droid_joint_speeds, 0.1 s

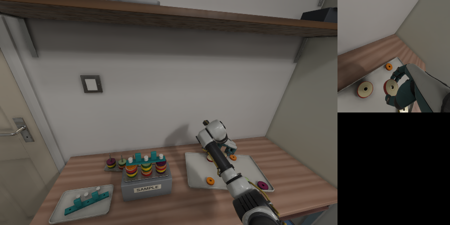R joints 31 44 79 2 -107 81, 429 -624 92, -1 1 -100, -19 -98 -1, 41, tips 16 18 124, 23 74 125, 6 74 125, -10 40 59, -21 40 54. Torso joints 292. Base. Camera 111 -54 622, 76 -48 -44, -52 -86 4

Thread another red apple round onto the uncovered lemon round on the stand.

[0.54, -0.54, -0.10, -0.61, -0.11, -0.62, 0.73, 0.000, 0.000, 0.000, 0.000, 0.000, 0.000, 0.000, 0.000, 0.000, 0.000, 0.000, 0.000, -0.004, 0.006, -0.010, 0.000, 0.000, 0.000, 0.00]
